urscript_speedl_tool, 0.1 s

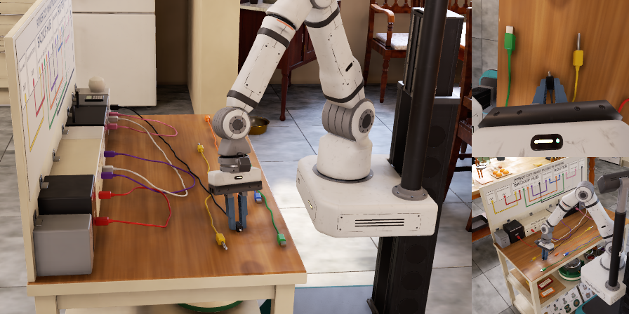R 26 697 1338, 9 96 -25, -94 0 -35, 14. Base. Camera 1471, 1 37 93, 100 -3 0

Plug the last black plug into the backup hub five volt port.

speedl(in_tool([0.004, 0.008, -0.047, 0.00, 0.00, 0.00]), a=5)
rq_move(255)
set_base([0.000, 0.000, 0.00])
